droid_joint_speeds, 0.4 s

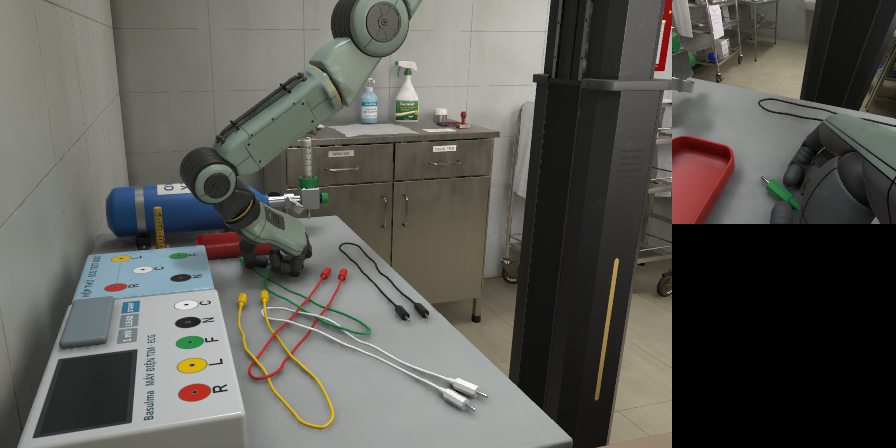R joints -13 29 27 -16 -95 -155, 463 -17 -1, 10 -46 -88, -99 -6 -8, 9, tips 22 36 129, 24 76 130, 8 53 89, -13 48 80. Torso joints 841. Base. Camera 505 1000 385, -15 -95 -29, -99 15 0

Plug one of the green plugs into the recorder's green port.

[0.00, -0.01, 0.02, 0.00, -0.01, 0.00, 0.98, 0.001, 0.014, 0.000, 0.002, -0.014, -0.002, 0.000, 0.000, 0.000, 0.000, 0.000, 0.000, 0.000, 0.000, 0.000, 0.000]
